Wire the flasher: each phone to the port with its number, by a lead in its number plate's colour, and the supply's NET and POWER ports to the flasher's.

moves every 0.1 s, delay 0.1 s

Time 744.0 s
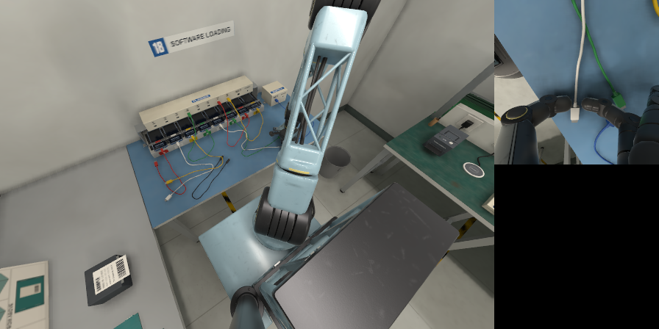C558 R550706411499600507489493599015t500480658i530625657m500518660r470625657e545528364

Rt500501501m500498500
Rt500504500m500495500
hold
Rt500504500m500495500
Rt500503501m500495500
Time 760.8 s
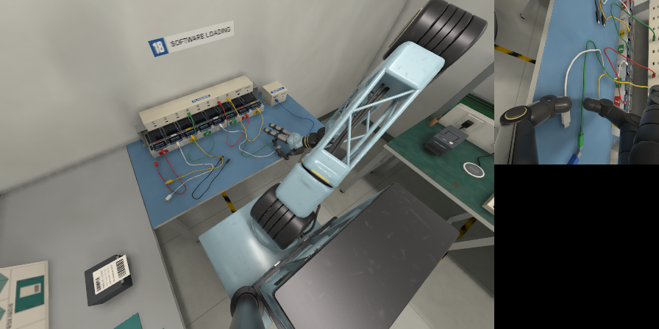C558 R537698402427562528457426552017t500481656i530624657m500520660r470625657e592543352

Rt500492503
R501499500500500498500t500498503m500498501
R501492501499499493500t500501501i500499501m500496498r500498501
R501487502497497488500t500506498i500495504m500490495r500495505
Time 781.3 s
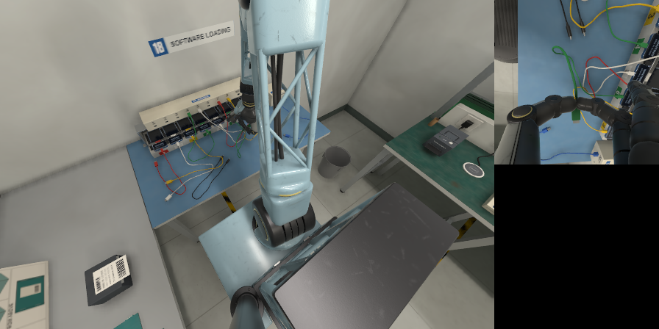C558 R492664408490599512434484574000t500488658i530599675m500508661r470595677e506506327

R462500523498474501500
R470505525498469501500
R475508524498466501500
R477508523498466501500
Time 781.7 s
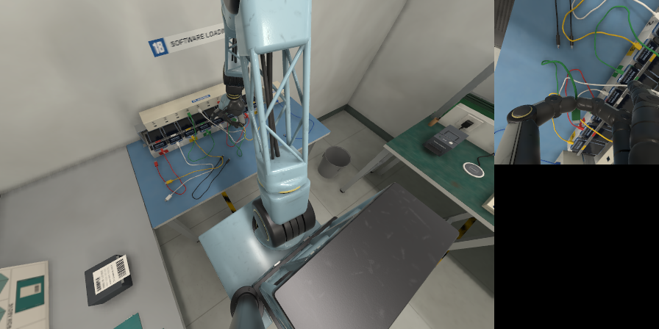C558 R476663415487599506413486548000t500488658i530599675m500508661r470595677e502509335

R478507522498466500500
R478506522498466500500
R478506524498466500500
R478505526498467499500
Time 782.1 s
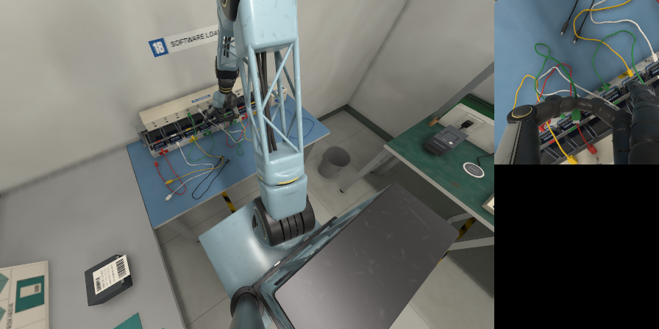C558 R466666424487599495401487500000t500488658i530599675m500507661r470595677e501517348

R474505530499468499500e486524530
R471505534499471499500
R474505533500482499500
R481505528
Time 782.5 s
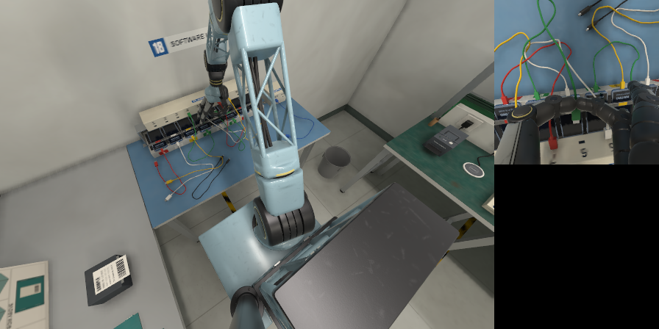C558 R456668436493599488411488456000t500488658i530599675m500507661r470595677e496527362

R490502516
hold
hold
hold
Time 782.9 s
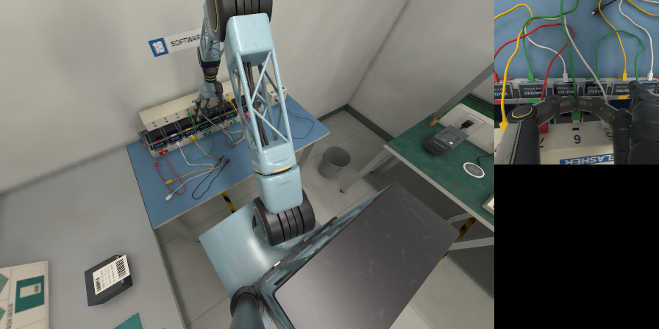C558 R451669444494599487414488451000t500488658i530599675m500507661r470595677e493532367

hold
R500500500
R498500503500499501500
R495501509499499501500
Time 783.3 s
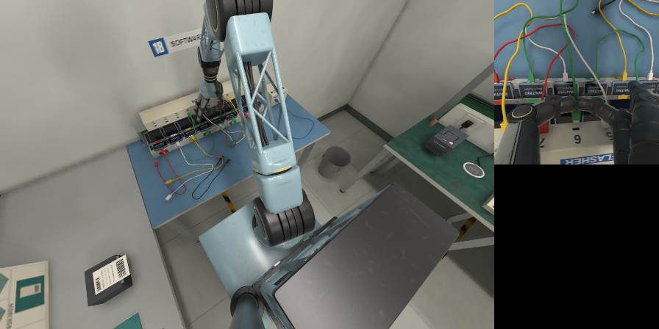C558 R451669444494599488413488451000t500488658i530599675m500507661r470595677e493532367

R495502511
R496502508499500501500
R497501504500499501500
R498502503
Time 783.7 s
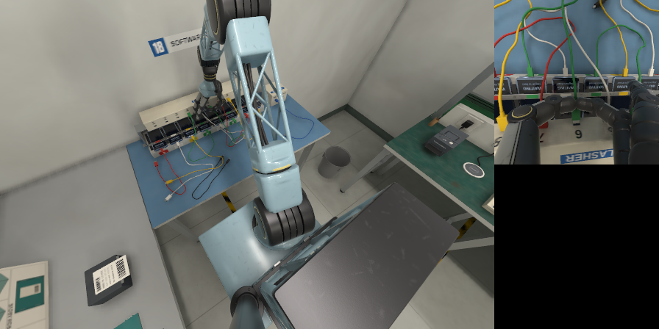C558 R449670447493599486414487451000t500488658i530599675m500507661r470595677e493535370

R496502503500498500500
R497500503499495501500
R497498504499494502500
R497498505499494502500
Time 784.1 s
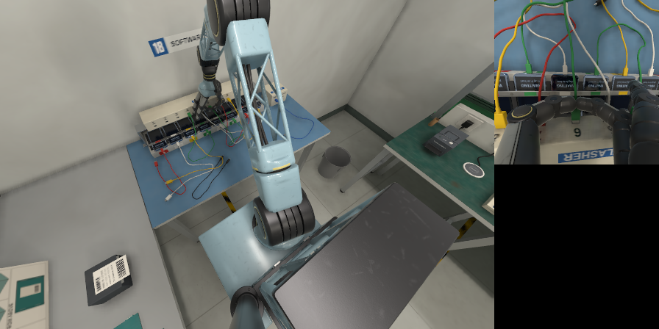C558 R448670449492599485416486447000t500488658i530599675m500507661r470595677e493536372

R496498505500493501500
R495498506500493500500
R494499506500495500500
R493499507501497501500
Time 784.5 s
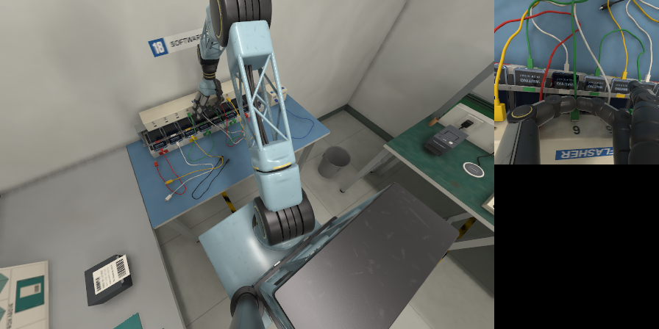C558 R447670450493598483421484440000t500487658i530599675m500507661r470595677e493538374

R493499506501498501500
hold
hold
hold
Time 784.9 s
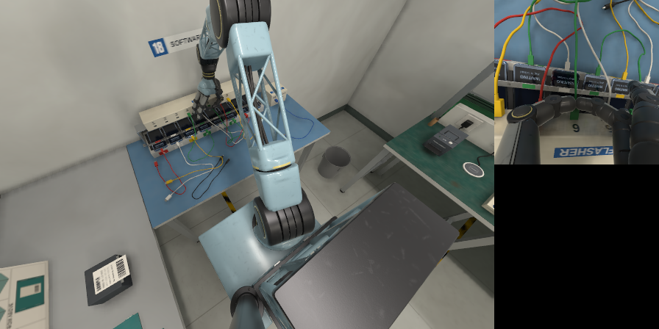C558 R447670451493598483423484438000t500487658i530599675m500507661r470595677e493539375

hold
R497499502
R498499499
R499499498
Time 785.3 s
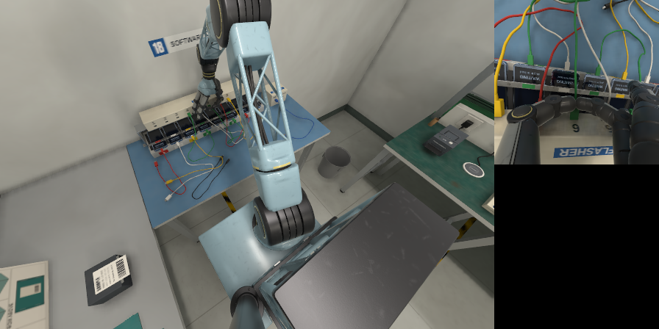C558 R447670450493598484423484438000t500487658i530599675m500507661r470595677e493539374

R500499497
hold
hold
Ri500499500
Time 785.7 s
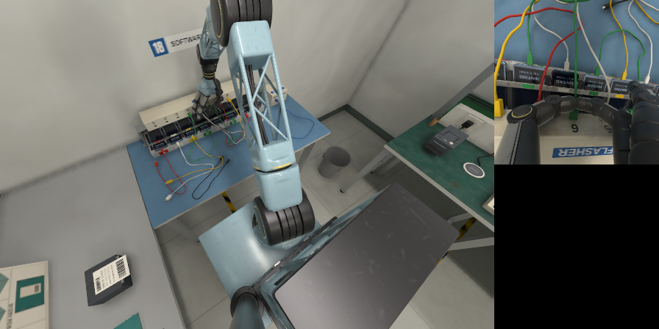C558 R447670450492598484423484438000t500487658i530599675m500507661r470595677e494538373

Rt500510493i500506496m500484488r500508496
Rt500500498i500515491m500499496r500517491
Rt500494500i500520488m500509499r500528482
Rt500493500i500519487m500511500
Rt500492500i500513489m500511501r500512491
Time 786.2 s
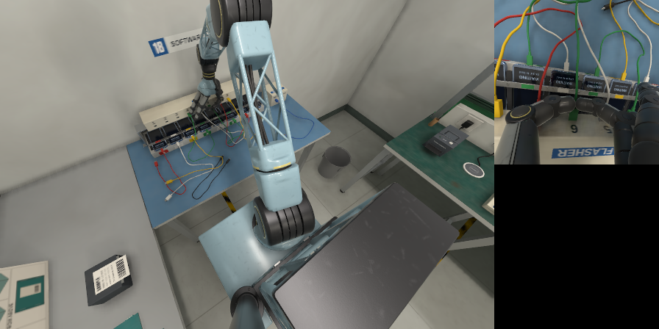C558 R447670450493598484423484438002t500485657i530614666m500510659r470616665e494538374

Rt500496500i500508493m500505501r500505495
Rt500499500
hold
hold
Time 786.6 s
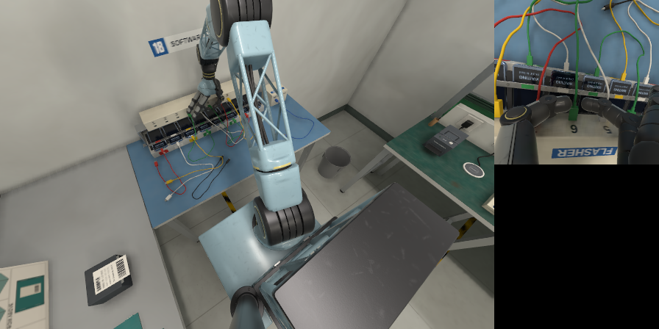C558 R447670450493598484423484438015t500480657i530625657m500518660r470623658e494538373

R503488498
R509477494t500499500
R525479484500499500500
R540492474500497500500
